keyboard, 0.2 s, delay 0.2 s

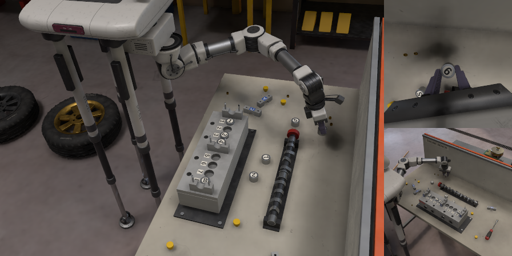R 385 1079 1110, 28 96 0, -3 1 -100, 33. Base. Camera 1997, -7 68 73, 99 11 0

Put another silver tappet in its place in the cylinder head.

> a43 r16 s17 q1 x11
